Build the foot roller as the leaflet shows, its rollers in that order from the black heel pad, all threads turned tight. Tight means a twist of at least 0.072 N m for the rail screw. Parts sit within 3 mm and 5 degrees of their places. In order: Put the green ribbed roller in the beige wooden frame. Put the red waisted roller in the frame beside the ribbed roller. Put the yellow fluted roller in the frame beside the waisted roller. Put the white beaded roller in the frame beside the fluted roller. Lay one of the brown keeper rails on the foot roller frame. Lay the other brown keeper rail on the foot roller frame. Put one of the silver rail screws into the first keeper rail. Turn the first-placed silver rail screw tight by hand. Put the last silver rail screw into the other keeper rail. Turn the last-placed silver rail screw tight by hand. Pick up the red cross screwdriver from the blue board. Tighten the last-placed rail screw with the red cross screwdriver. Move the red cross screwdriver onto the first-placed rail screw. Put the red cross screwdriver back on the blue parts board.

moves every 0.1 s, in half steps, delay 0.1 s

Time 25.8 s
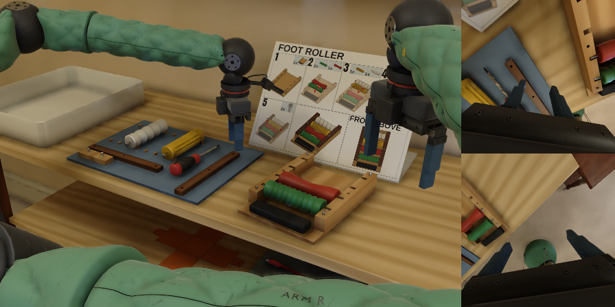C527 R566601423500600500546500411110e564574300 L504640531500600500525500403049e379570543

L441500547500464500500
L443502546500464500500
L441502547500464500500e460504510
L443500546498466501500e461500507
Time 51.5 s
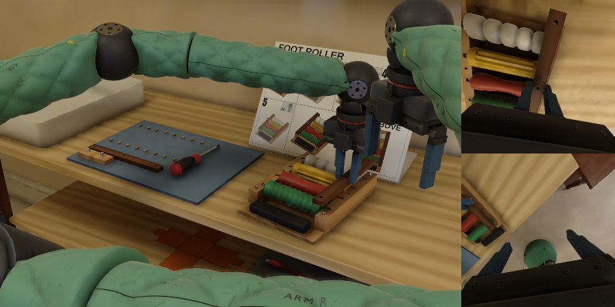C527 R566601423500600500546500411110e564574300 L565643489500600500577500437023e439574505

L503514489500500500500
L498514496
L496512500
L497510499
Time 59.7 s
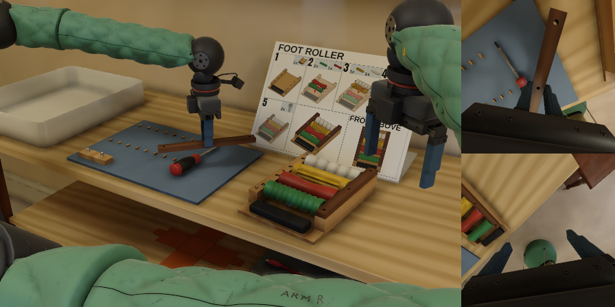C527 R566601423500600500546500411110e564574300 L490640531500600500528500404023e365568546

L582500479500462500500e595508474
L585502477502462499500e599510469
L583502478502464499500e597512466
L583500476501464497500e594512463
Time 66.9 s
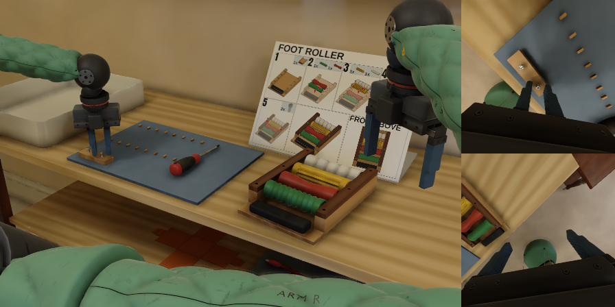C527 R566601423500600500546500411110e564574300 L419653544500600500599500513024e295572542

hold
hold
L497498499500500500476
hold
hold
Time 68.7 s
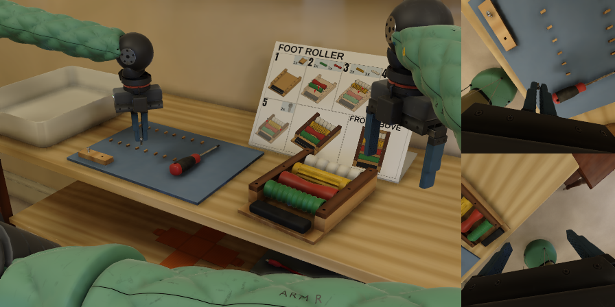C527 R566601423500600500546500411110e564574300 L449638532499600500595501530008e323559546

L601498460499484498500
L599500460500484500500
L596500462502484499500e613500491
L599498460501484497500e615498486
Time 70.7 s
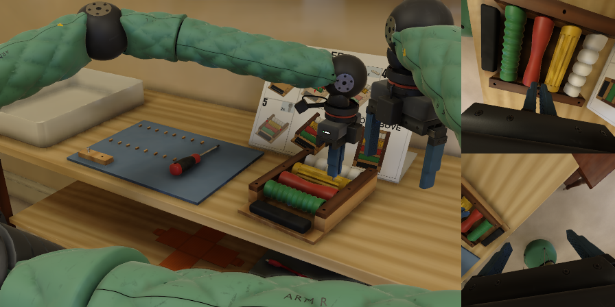C527 R567601423500600500546500411110e564574300 L560639489499600500561501579008e433564508

L527496490
L505498497500498500500
hold
L497496499
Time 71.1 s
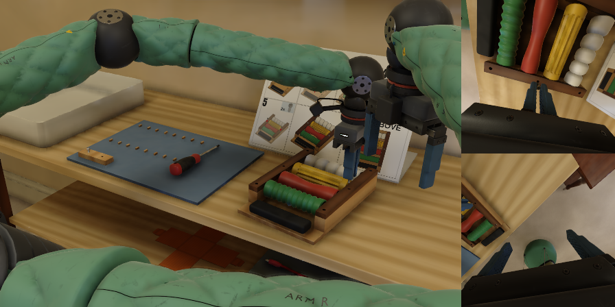C527 R566601423500600500546500411110e564573300 L566639487500600500558500581008e440566501

L497498499
L497506499
L497514499
L497514499
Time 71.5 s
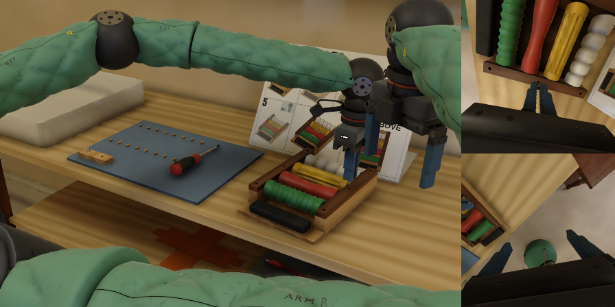C527 R566601423500600500546500411110e564573300 L566640487500600500558500581008e440567501

L497508499
L497504499
L497504499
hold
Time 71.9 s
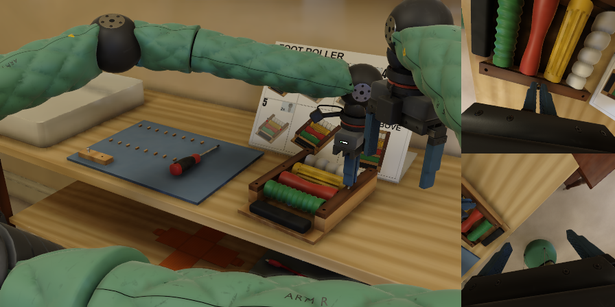C527 R566601423500600500546500411110e564573300 L566643487500600500558500581008e440569501

hold
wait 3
L495496498
hold
hold
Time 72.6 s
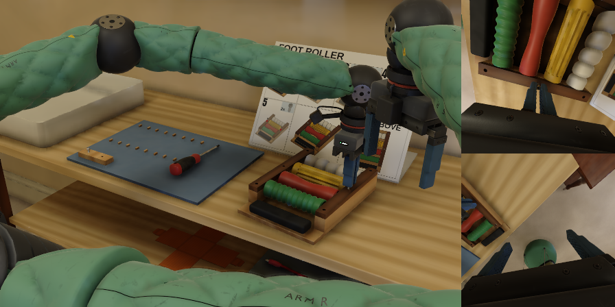C527 R566601423500600500546500411110e564573300 L566644487500600500558500581008e440569502

L497500499
L497504499
L497506499
L497506499502508499500
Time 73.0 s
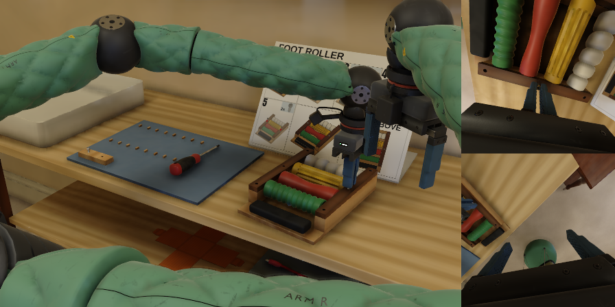C527 R566601423500600500546500411110e564573300 L566644487500600500558500581008e440569502

L496502500502546499500e513522491
L496498500500584500500
L496496500500600500500e511530494
L496496500500604500500
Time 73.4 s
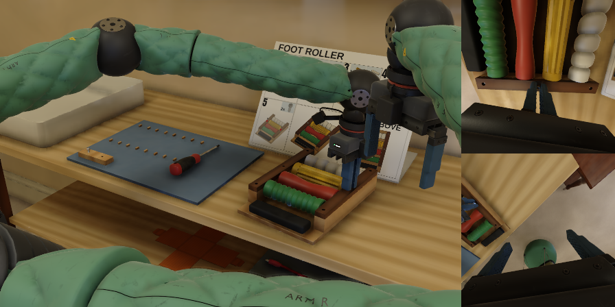C527 R566601423500600500546500411110e564573300 L566646487500600501582500557008e440571502

L496496500498606501500e516534491
L496496500498604501500
L496496500500604500500e515528490
L496496500500606500500
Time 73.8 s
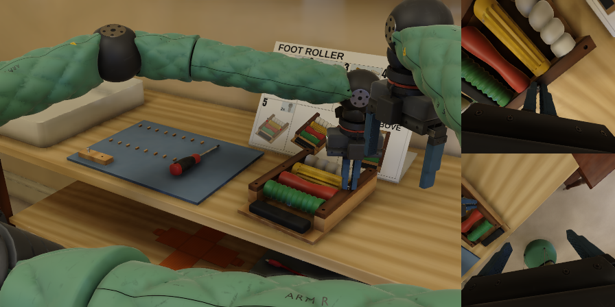C527 R566601423500600500546500411110e564573300 L566646487500600500598500481008e440575504

L496496500500604500500e515530490
L496496500500606500500
L496496500500604500500e516524487
L496496500500606500500
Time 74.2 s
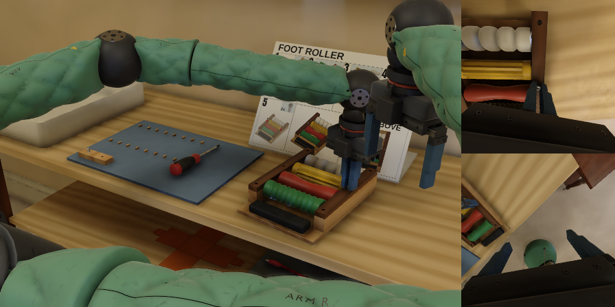C527 R566601423500600500546500411110e564573300 L566646487500600500554500416008e440578505

L496496500503606501500e515520485
L496496500503606501500
L496496500500604500500e516524487
L496496500500606500500
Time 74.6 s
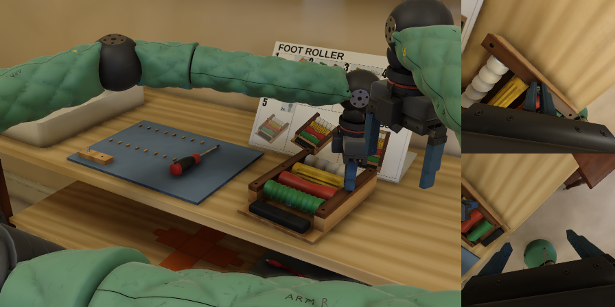C527 R566601423500600500546500411110e564574300 L566646487500600500477500403008e440580505

L496496500500604500500e513518486
L496496500501606502500
L496496500503604501500
L496496500500604500500e516522487
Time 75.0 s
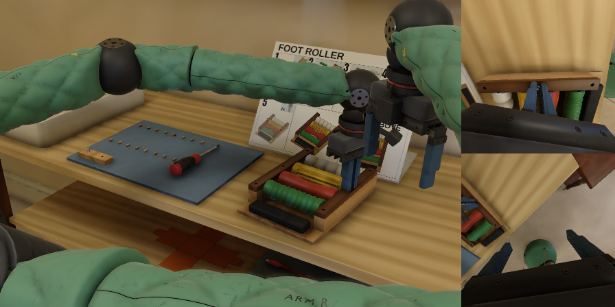C527 R566601423500600500546500411110e564574300 L566646487500600500413500450008e440582505

L496496500500606500500
L496496500500604500500e517516484
L496496500500606500500
L497496499500606500500e512516484
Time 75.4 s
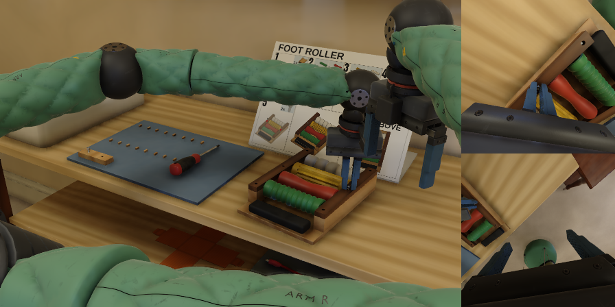C527 R566601423500600500546500411110e564573300 L566646487500600500404500527008e440584506

L497496499500608500500
L497496499500604500500e515518485
L497496499500604500500
L497496499499598498500e511512487
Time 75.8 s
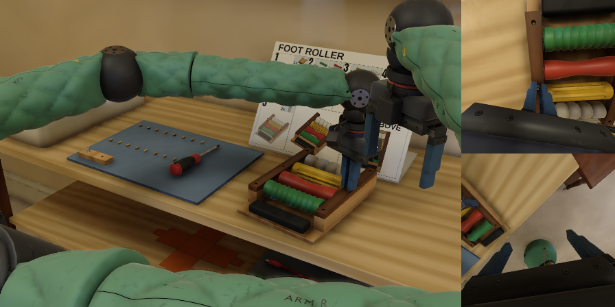C527 R566601423500600500546500411110e564573300 L566646487500600500453500588008e440586506

L497496499499562498500
L497496499500522500500
hold
hold
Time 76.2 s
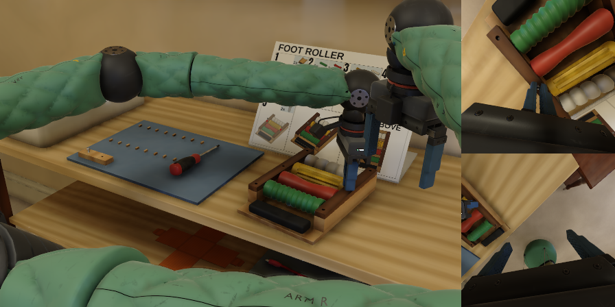C527 R566601423500600500546500411110e564573300 L566646487500600500499500600008e440586506

L497496499500500500510
L497496499500500500506
hold
hold
hold
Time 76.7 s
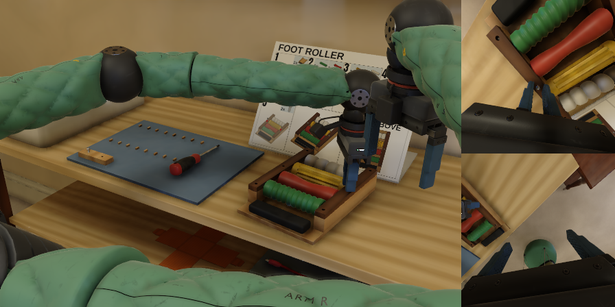C527 R566601423500600500546500411110e564573300 L566646487500600500499500600015e440586506

hold
L497496499502492499500
L496496500502456499500
L496496500500420500500e515510485
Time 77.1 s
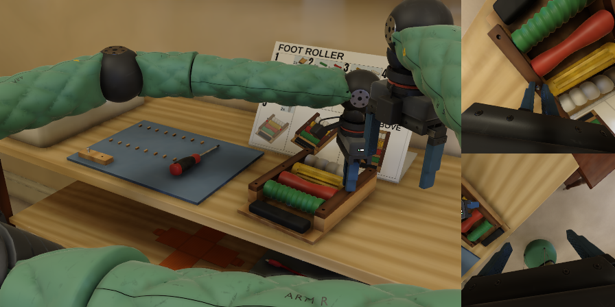C527 R566601423500600500546500411110e564573300 L566646487500600501491499600014e440586506

L497498499499404498500
L497496499499398498500e513504486
L497498499500396500500
L497496499500396500500e516500483
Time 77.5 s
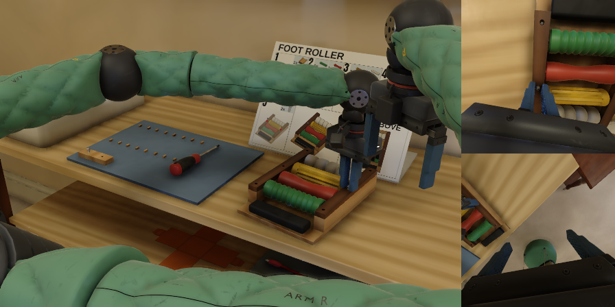C527 R566601423500600500546500411110e564573300 L566646487500600500427500568014e439586506

L497496499500400500500
L496494500500398500500
L496498497500400500500e516504483
L497496499500400500500
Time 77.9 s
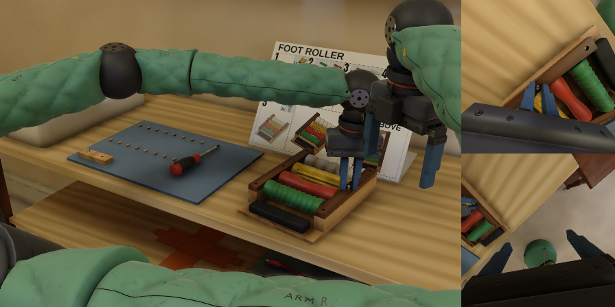C527 R566601423500600500546500411110e564573300 L566646487500600500400500498014e440584506

L497494499500396500500e516502483
L497496499500396500500
L497496499500400500500e514504484
L497496499500400500500
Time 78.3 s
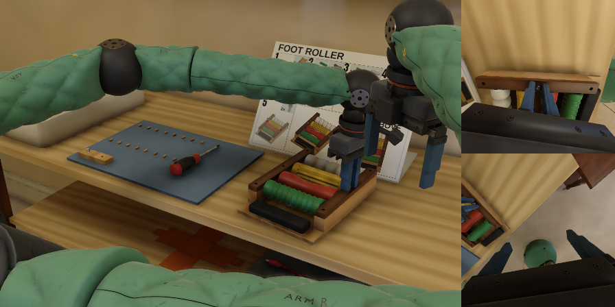C527 R566601423500600500546500411110e564574300 L566646487500600500431500428014e440582505

L497496499500398500500e514504484
L497498499500396500500
L497496499500396500500e516502483
L497496499499400498500
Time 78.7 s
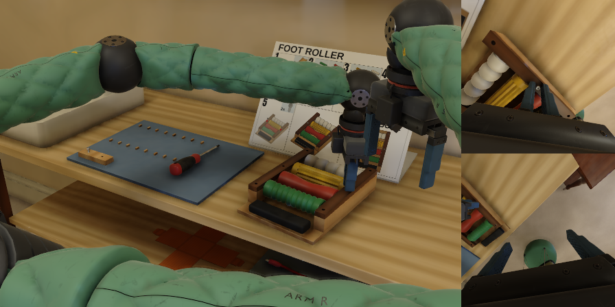C527 R566601423500600500546500411110e564573300 L566646487500600500501500400014e440581505

L496496500502400499500e512500484
L496498500500398500500
L497494499500398500500e515498481
L497496499500400500500
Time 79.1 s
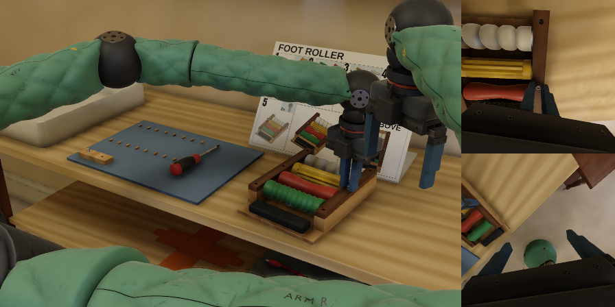C527 R566601423500600500546500411110e564574300 L566646487500600500571500430014e440578504

L497496499500398500500e515498481
L497498499499400498500
L498494501501400497500
L496496500500400500500e516502483
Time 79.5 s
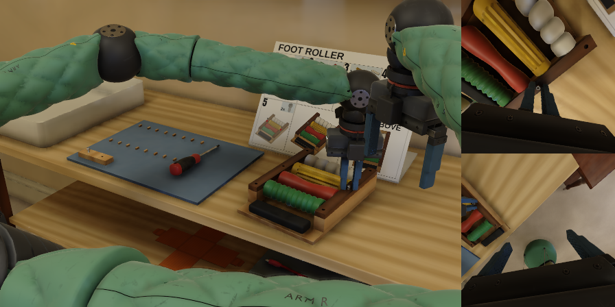C527 R566601423500600500546500411110e564573300 L566646487500600500600500499014e440574503

L496496500500396500500
L497496499500398500500e516500480
L497496499500400500500
L497494499500406500500e516500480
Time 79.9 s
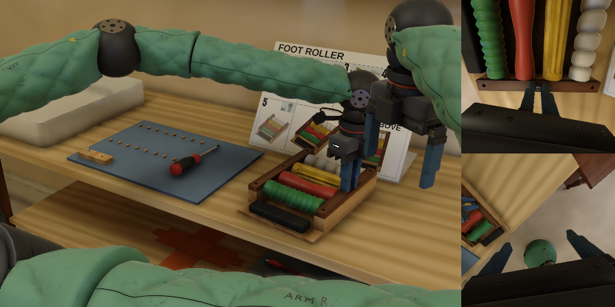C527 R566601423500600500546500411110e564573300 L566646487500600500572500569014e440571502

L497496499500440500500
hold
hold
hold
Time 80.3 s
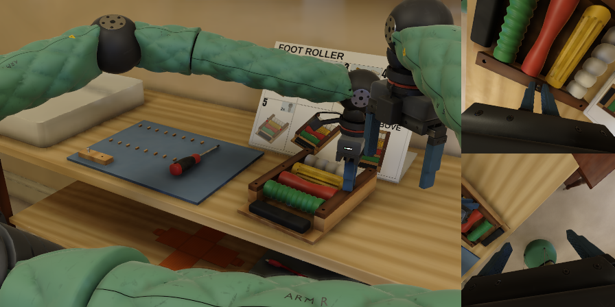C527 R566601423500600500546500411110e564573300 L566646487499600500543500590014e441569501

L497498499502500499486
hold
hold
hold
L496496500
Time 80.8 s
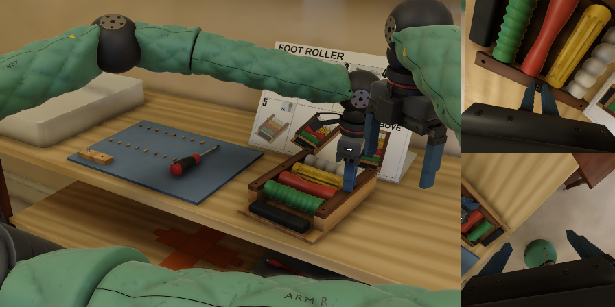C527 R566601423500600500546500411110e564573300 L566646487500600501543500590014e441569501

hold
hold
hold
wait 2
L496496500500524500500
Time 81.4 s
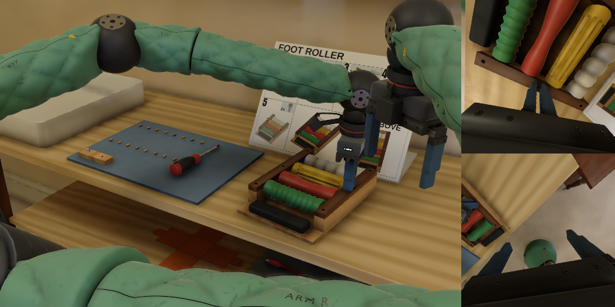C527 R566601423500600500546500411110e564573300 L566646487500600501543500590008e441569501

L496496500500564500500
L496496500500592500500e515534494
L496496500498602501500
L496496500500600500500e516530491
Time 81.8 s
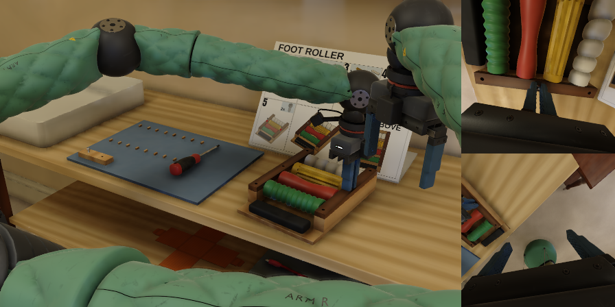C527 R566601423500600500546500411110e564573300 L566646487500600500576500565008e440571503

L497496499500602500500
L497496499500604500500e515530490
L497496499500602500500
L496496500500600500500e513528491
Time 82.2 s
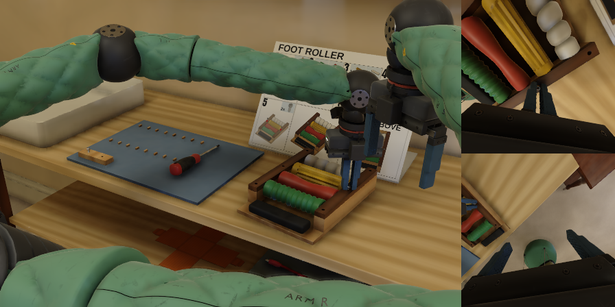C527 R566601423500600500546500411110e564573300 L566646487500600500600500492008e440575504

L496496500500602500500
L497496499500600500500e516526487
L497496499500602500500
L497496499500604500500e518526486
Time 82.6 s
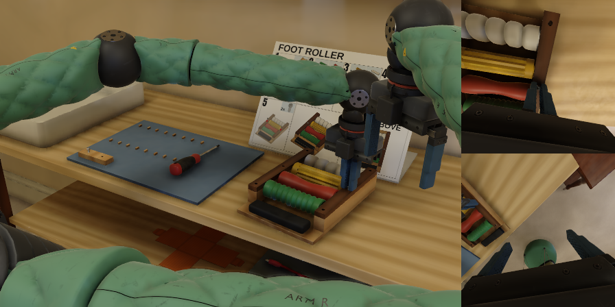C527 R566601423500600500546500411110e564574300 L566646487500600500567500425008e440578505

L497496499500602500500
L497496499502600499500e516522487
L497496499502604499500
L497496499500604500500e515520485
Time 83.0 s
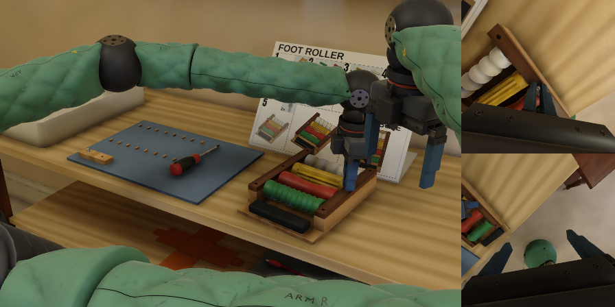C527 R566601423500600500546500411110e564573300 L566646487500600500495500400008e440580505

L497496499500604500500
L497496499500600500500e513520486
L497496499500600500500
L497496499500600500500e515520485
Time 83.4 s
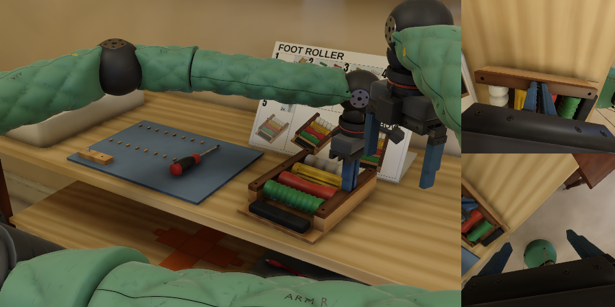C527 R566601423500600500546500411110e564574300 L566646487500600500425500434008e440582505

L497496499500602500500
L497496499500604500500e515518485
L497496499499602498500
L497496499499602498500e514520488
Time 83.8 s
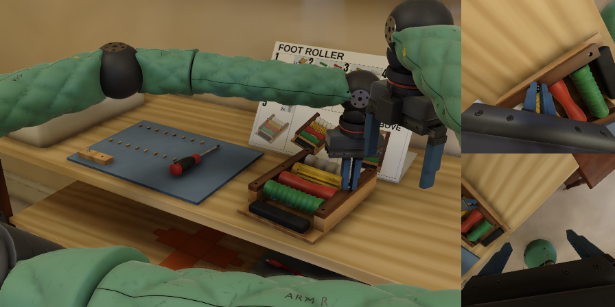C527 R566601423500600500546500411110e564573300 L566646487499600500400499505008e440584506

L497496499500600500500
L497496499500602500500e512514484
L497496499500602500500
L497496499500602500500e510516485
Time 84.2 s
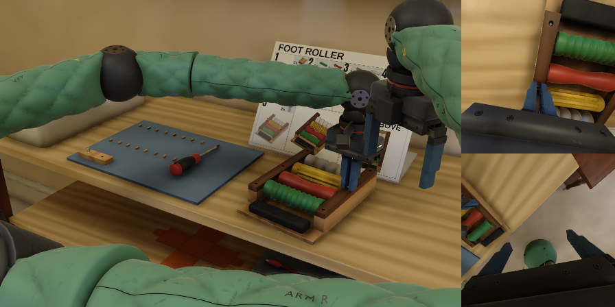C527 R566601423500600500546500411110e564573300 L566646487500600500433500574008e440586506

L497496499499600498500
L497496499499580498500
L497496499500536500500
hold
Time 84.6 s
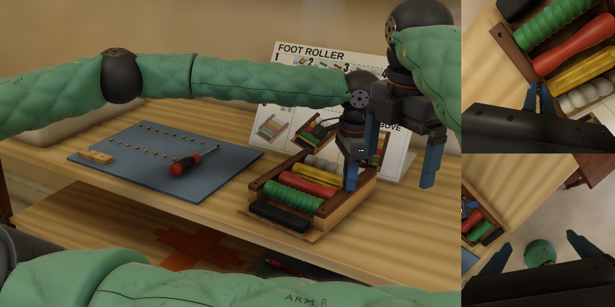C527 R566601423500600500546500411110e564574300 L566646487500600500497500600008e440587506

hold
L497496499500500500510
L496496500500500500506
hold
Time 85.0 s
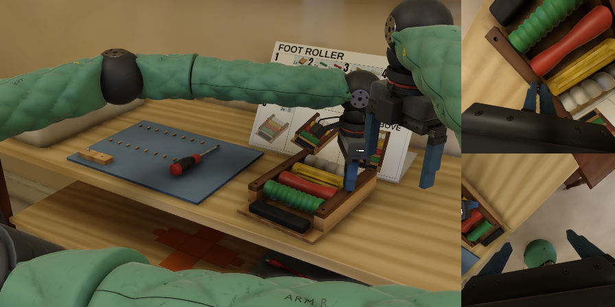C527 R566601423500600500546500411110e564574300 L566646487500600500501500600008e440588506

L497496499
hold
hold
L497496499499492498500e511502487
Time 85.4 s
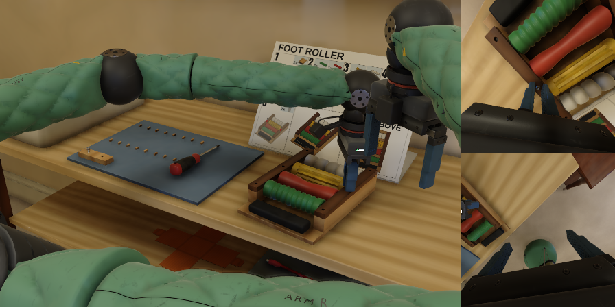C527 R566601423500600500546500411110e564574300 L566646487499600500501500600014e440588506

L497496499499456498500e511502487
L497496499502418499500
L497498499500402500500e512504484
L497496499500400500500
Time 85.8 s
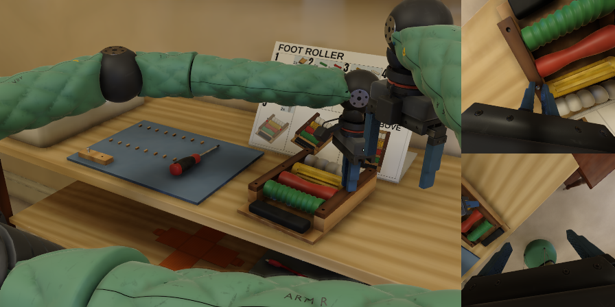C527 R566601423500600500546500411110e564574300 L566646487500600500469500595014e440586506

L496494500500398500500
L496496497500398500500e517508484
L496496500500400500500
L497496499500396500500e516502483
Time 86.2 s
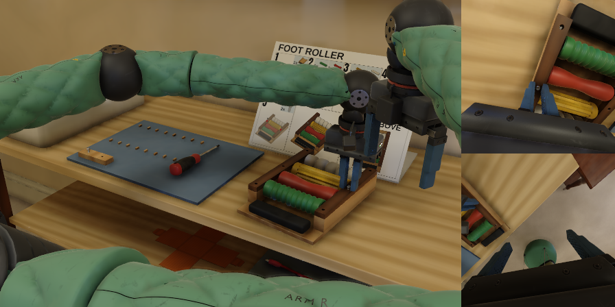C527 R566601423500600500546500411110e564573300 L566646487500600500412500547014e440585506

L497498499500396500500
L497494499500398500500e514500484
L497496499500398500500
L497496499500398500500
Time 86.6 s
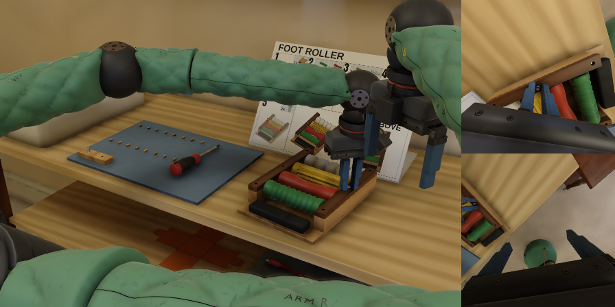C527 R566601423500600500546500411110e564573300 L566646487500600500405500470014e440583506

L497498499500398500500e517504482
L498496501500398500500
L497494499500400500500e514504484
L496496500500400500500
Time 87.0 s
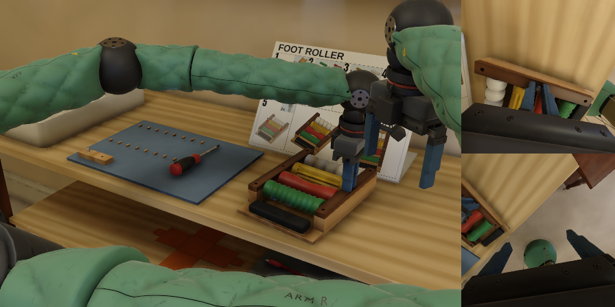C527 R566601423500600500546500411110e564573300 L566646487500600500445500416014e440582505

L496496500500398500500e514500484
L497498499500398500500
L499496498500398500500e513502482
L497496499500398500500
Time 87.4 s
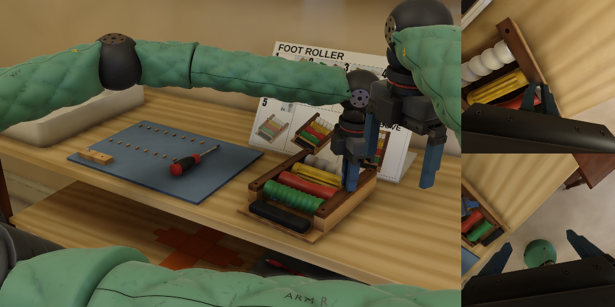C527 R566601423500600500546500411110e564574300 L566646487500600500528500404014e440579505

L497494499502398499500e512504484
L496496500502398499500e512500484
L496496500499398498500
L497498499499400498500e514502484
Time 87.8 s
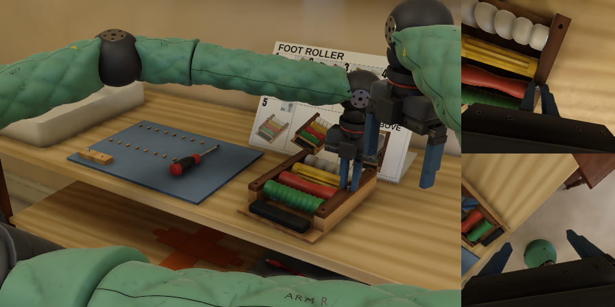C527 R566601423500600500546500411110e564573300 L566646487500600501588501453014e440576504

L497498499500398500500
L497494499500398500500e515498481
L497494499499398498500
L497496499500398500500e516500480
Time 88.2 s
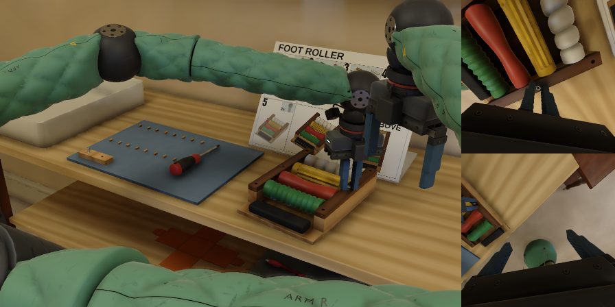C527 R566601423500600500546500411110e564574300 L566646487500600500596500527014e440573503

L496498500500398500500
L497496499500404500500
L497496499500440500500
L497496499e514508484
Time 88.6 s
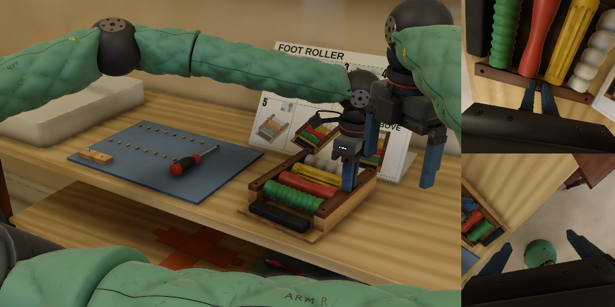C527 R566601423500600500546500411110e564573300 L566646487500600500551500586014e440571502

hold
L497496499500500500500
L497498499500500500486
hold
